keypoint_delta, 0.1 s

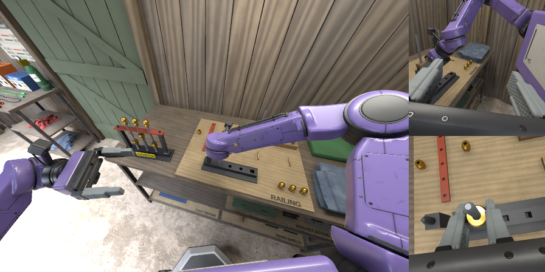R 82 491 410, 18 76 62, 96 0 -28, 27. L -206 308 178, 99 7 10, 9 8 -99, 94. Base. Head -5 46. Camera 684, 0 72 70, 100 0 0

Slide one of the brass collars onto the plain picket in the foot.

R497556487510476522500477526 L500500501 B500500500 E500500
